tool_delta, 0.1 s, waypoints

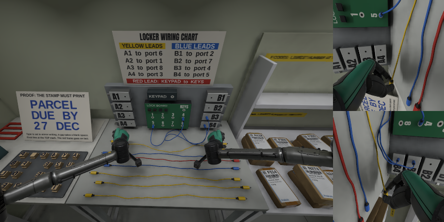R 288 554 415, 78 59 20, -25 1 97, 2, tips 15 33 124, 16 57 126, 6 44 68, -10 41 61, -22 40 55. L -269 555 433, -73 62 26, -30 5 -95, 2, tips 14 -34 125, 16 -57 127, 7 -44 69, -10 -41 61, -22 -40 55. Base. Head 0 36. Camera 609, 0 63 78, 100 0 0

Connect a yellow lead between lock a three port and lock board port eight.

R511504478489497486498t501505499i501496499m500500500r500500500l500499501 L493500482512500510498t501492498i501507498m500500500r500500500l500500500 B500500500 E505500
